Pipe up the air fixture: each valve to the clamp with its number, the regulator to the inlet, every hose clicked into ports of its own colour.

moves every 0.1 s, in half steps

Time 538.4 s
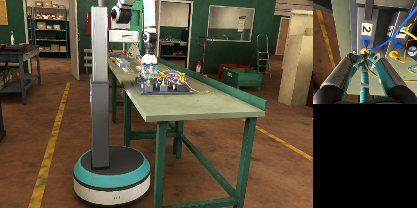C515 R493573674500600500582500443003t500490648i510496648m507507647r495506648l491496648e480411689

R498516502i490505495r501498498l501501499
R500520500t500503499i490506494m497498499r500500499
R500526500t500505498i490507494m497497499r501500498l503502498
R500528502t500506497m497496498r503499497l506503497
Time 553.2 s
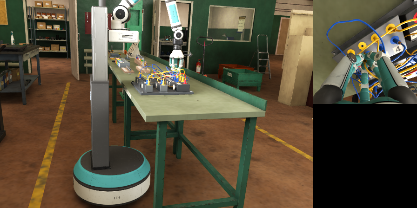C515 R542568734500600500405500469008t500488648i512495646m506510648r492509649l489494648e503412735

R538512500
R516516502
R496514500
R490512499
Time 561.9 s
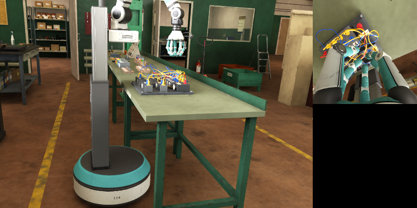C515 R534536688500600501405500469041t500463647i515495647m514519647r486520647l485495647e475396718

R467500380
R467502382
R469502382
R471500386
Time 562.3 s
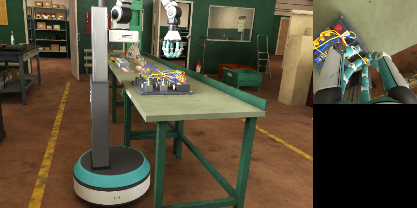C515 R527536662500600501405500469041t500463647i515495647m514519647r486520647l485495647e474399707

R471500396
R477500421
R483498450
R493498477
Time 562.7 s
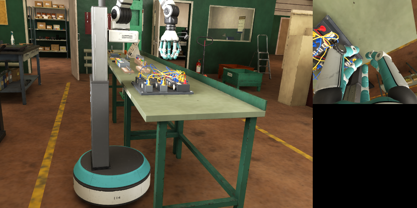C515 R522536644500600500405500469041t500463647i515495647m514519647r486520647l485495647e474402698

hold
R500498502
hold
hold
hold
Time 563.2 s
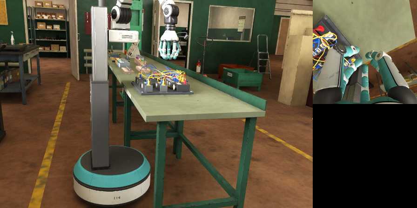C515 R522536643500600500405500469041t500463647i515495647m514519647r486520647l485495647e474403698

hold
hold
R500498504
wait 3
Rt500480501i506498500m504505499r496505499l494498500
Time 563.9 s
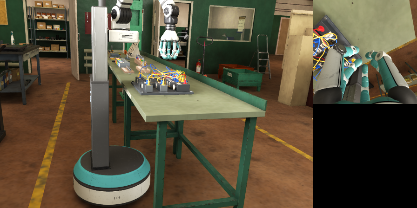C515 R522536643500600500405500469041t500463647i515495647m514519647r486520647l485495647e474402698

Rt500477502m506509502r493509502
Rt500478501i506498500m507510502r493509502l493498500
Rt500482499i508497501m508511503r492511503l491497502
Rt500488498i509497502m507510502r493510502l490497502
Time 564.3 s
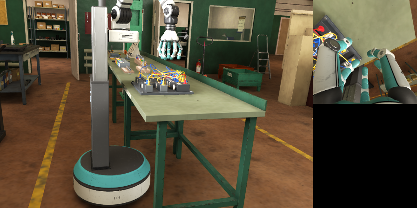C515 R522536643500600500405500469073t500438648i522493647m521529649r479529649l478493647e474402698

Ri509497502m507509501r493509501l490496502
Ri510497501m506509500r494508500l490497501
Ri509497501m506508500r494508500l490497501
Ri510497501m506509499r494508499l490497501
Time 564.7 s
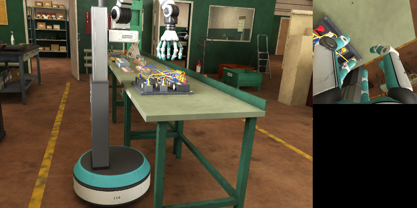C515 R522536643500600500405500469097t500431647i534489649m529541650r471540650l465489649e474402698

Ri510497501m506509499r494508499l490496501
Ri510497500m506508499r494508499l490496500
Ri510497500m507509499r494509499l490497500
Ri510497499m507509498r494509498l490497499
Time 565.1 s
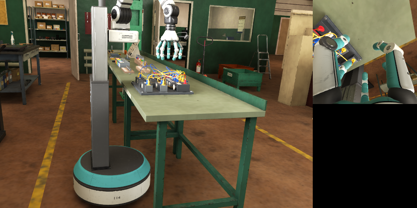C515 R522536643500600500405500469113t500431647i545486650m537550648r464550649l453485649e474402698

Ri510496499r494508498l490497499
Ri510496499l490497499
Ri511496499l489496499
Ri511497498l489496498
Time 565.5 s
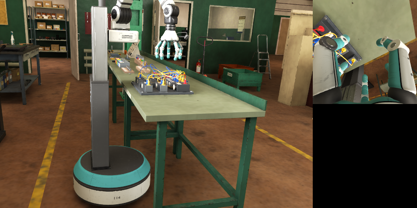C515 R522536643500600500405500469122t500431647i555482649m540556647r459556647l443482649e474402698

Ri511497498l491497498
hold
Rl497499499
hold
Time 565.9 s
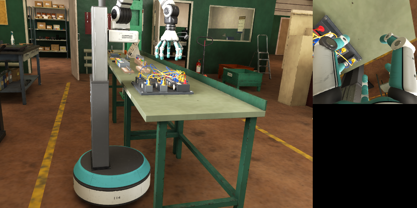C515 R522536643500600500405500469123t500431647i566479647m540556647r459556647l435479647e474402698

hold
hold
hold
hold
